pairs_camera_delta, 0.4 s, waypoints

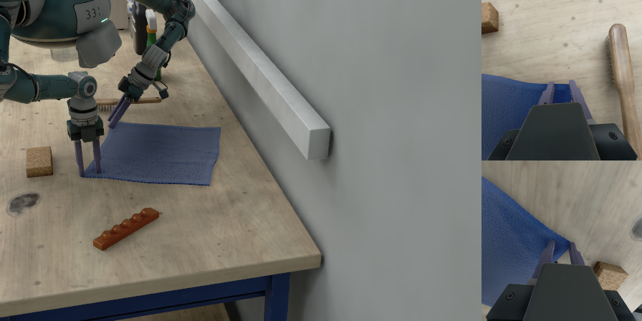R -381 24 1654, -2 88 48, -90 19 -39, 29. L -372 -114 1898, -58 76 30, -19 -48 86, 30. Camera 848, 3 -87 -48

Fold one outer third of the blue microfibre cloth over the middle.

R: position x=+10 y=+0 z=+5 rotation rx=+0.6 ry=-0.2 rz=+0.4 grip=-29 | L: position x=+2 y=+8 z=-8 rotation rx=+0.0 ry=+0.0 rz=-0.3 grip=-30
